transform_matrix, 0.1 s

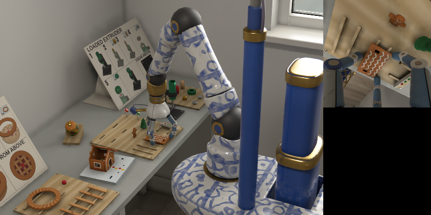R 409 -158 15, 0 3 -100, 5 -100 -3, 78, tips 0 -48 146, 41 24 146, -41 24 146. Base. Camera -475 1357 1085, 44 -76 -48, -88 -48 -4
matrix: 0.999 0.052 -0.003 0.409 0.052 -0.998 0.033 -0.158 -0.002 -0.033 -0.999 0.015; gripper: 0.078; thumb: 0.000 -0.048 0.146; index: 0.041 0.024 0.146; middle: -0.041 0.024 0.146
base: 0.000 0.000 0.000

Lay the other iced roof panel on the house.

matrix: 0.999 0.051 -0.003 0.409 0.051 -0.998 0.033 -0.158 -0.001 -0.033 -0.999 0.015; gripper: 0.075; thumb: 0.000 -0.045 0.146; index: 0.039 0.023 0.146; middle: -0.039 0.022 0.146
